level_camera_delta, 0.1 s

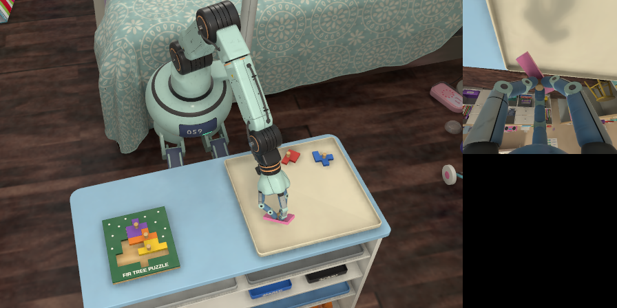R 155 1349 937, 20 90 -39, 97 -23 -2, 8, tips 0 -13 146, 10 5 146, -10 6 146. Base. Camera 1453, 1 75 66, 100 -1 0

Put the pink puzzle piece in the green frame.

R450497473504535489492t500515492i480489487m521488486 B500500500
